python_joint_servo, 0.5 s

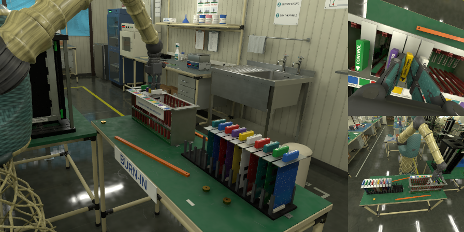R joints 130 -11 18 81 -10 -48 36, 833 48 203, 1 0 -100, -18 -98 0, 16. Torso joints 670. Base. Camera -85 -1080 538, 65 69 -32, 73 -68 4
arm.servo_j([2.276, -0.186, 0.315, 1.419, -0.172, -0.845, 0.635])
arm.gripper.move(0.016)
torso.move(0.670)
base.move(0.000, 0.000, 0.000)

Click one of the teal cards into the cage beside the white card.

arm.servo_j([2.337, -0.179, 0.314, 1.416, -0.152, -0.913, 0.650])
arm.gripper.move(0.018)
